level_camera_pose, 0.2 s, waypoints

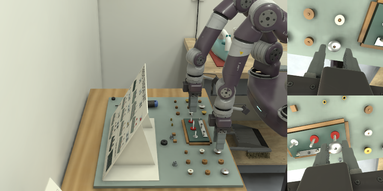R 209 682 1273, 0 100 0, -2 0 100, 29. L 283 721 1066, -1 100 0, 0 0 100, 38. Base. Camera 781, 0 44 90, 100 0 0
R552670568500600500498500600029 L571680517499600500500500600038 B500500500

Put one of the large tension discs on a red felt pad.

R552674568500600500498500600023
